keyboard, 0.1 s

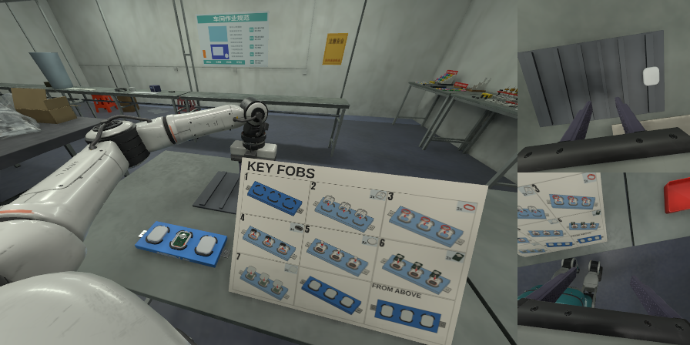R 292 190 2, 0 100 0, 85 0 -53, 128. L -15 380 448, -1 100 -1, 97 0 -22, 54. Base. Camera 1263, 0 57 82, 100 0 0

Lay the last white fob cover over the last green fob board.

L> d27 w3
